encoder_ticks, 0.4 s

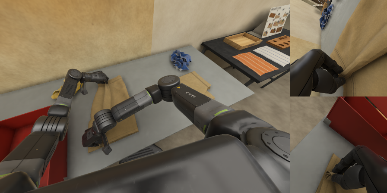R joints 67 -1 -101 102 -124 50 -168, 216 201 30, 0 0 -100, -13 99 0, 0, tips 15 37 125, 22 51 126, 5 52 127, -13 47 122, -28 49 109. L joints 51 17 -27 48 76 -62 -95, 651 153 29, 43 -12 -90, -9 98 -18, 0, tips 16 -39 124, 23 -55 127, 4 -51 126, -12 -48 122, -28 -49 109. Torso joints 316. Base. Head -14 54. Camera 75 -16 595, 54 -14 -83, -25 -97 1
2807,2031,900,3209,638,2611,139,0,15,37,125,22,51,126,5,52,127,-13,47,122,-28,49,109,2628,2240,1738,2594,2916,1343,971,0,16,-39,124,23,-55,127,4,-51,126,-12,-48,122,-28,-49,109,316,0,0,2048,1886,2667

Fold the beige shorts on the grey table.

2826,2028,871,3206,629,2559,164,37,15,19,124,21,75,125,3,72,125,-13,72,122,-29,72,110,2650,2244,1688,2614,2839,1333,1081,36,15,-19,124,21,-74,125,4,-72,125,-13,-67,122,-28,-74,110,315,0,0,2048,1885,2667
